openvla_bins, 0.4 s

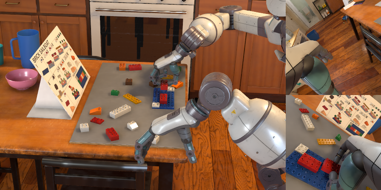R 95 -45 2097, -3 89 45, -100 -5 4, 14, tips 24 34 133, 27 80 136, 9 56 78. L 67 173 1294, -1 89 45, 100 4 -5, 119, tips 21 13 152, 30 -130 154, 6 -130 154. Base. Camera 969, 1 -89 -45

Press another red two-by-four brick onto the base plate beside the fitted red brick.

129 132 130 128 128 128 0 128 128 128 128 128 128 128 128 128 128 128 128 128 128 128 255 128 128 128 128 128 128 128 128 128 128 128 128
